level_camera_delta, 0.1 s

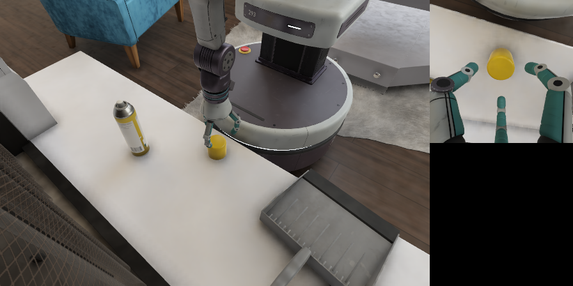R -15 506 454, -1 100 1, 57 1 -82, 76, tips 0 -44 123, 39 22 123, -39 22 123. Camera 597, -3 77 63, 100 4 0

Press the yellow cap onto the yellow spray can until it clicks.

R500500500500500500501t500500500i500500500m500500500
